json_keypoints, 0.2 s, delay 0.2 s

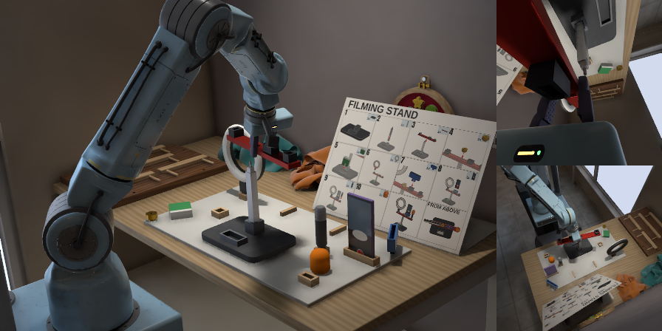R 545 104 231, 6 30 -95, -98 17 -1, 31. Base. Camera -407 -1090 738, 58 74 -33, 77 -63 -7
{"arm": {"points": [537.0, 67.9, 344.6, 569.9, 100.0, 230.8, 519.4, 108.9, 230.2]}, "base": [0.0, 0.0, 0.000]}

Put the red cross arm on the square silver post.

{"arm": {"points": [525.0, 65.7, 338.5, 534.8, 103.1, 224.5, 514.8, 103.2, 224.5]}, "base": [-0.1, 0.0, 0.000]}
